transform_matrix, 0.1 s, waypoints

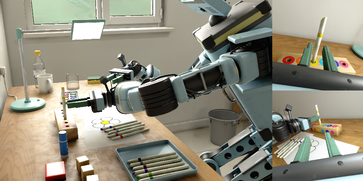R 600 -67 129, 41 91 -6, 91 -41 -1, 34. L 703 195 107, 95 30 -7, 30 -95 -1, 24. Base. Camera 363 1164 461, 9 -95 -29, -100 -9 -1
right matrix: 0.035 0.913 0.407 0.600 0.050 -0.408 0.912 -0.067 0.998 -0.011 -0.060 0.129; gripper: 0.034
left matrix: 0.068 0.299 0.952 0.703 0.013 -0.954 0.299 0.195 0.998 -0.008 -0.068 0.107; gripper: 0.024
base: 0.000 0.000 0.000

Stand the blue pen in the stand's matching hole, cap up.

right matrix: 0.035 0.913 0.407 0.600 0.051 -0.408 0.912 -0.067 0.998 -0.011 -0.060 0.129
left matrix: 0.256 0.344 0.903 0.672 0.120 -0.939 0.323 0.185 0.959 0.025 -0.282 0.113
